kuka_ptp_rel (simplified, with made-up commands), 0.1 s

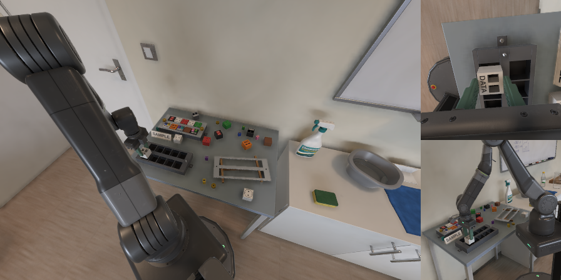R joints 9 43 101 0 37 143, 476 -130 85, -1 0 -100, 48 -88 0, 41. Torso joints 479. Base. Head -43 50. Camera -112 -54 737, 47 -44 -76, -69 -73 0

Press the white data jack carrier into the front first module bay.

GRIP(29.1)
